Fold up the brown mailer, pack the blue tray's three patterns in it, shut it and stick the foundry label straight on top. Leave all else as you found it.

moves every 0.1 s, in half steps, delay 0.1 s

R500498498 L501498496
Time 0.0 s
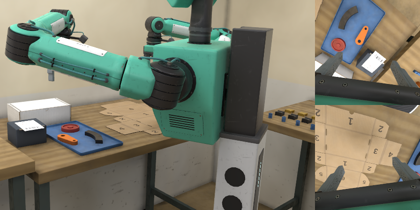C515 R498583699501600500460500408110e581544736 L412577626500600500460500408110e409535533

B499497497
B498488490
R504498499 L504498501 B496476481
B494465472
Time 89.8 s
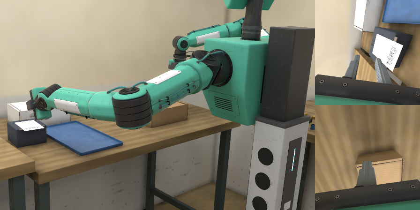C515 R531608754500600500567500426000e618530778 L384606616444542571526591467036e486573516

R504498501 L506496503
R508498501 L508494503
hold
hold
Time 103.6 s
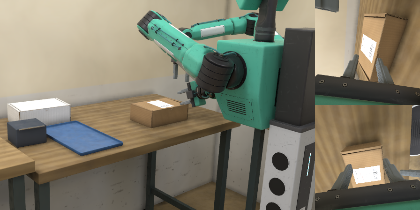C515 R533596738500600500567500426070e621524764 L531610704439540568527592470040e495526665

done
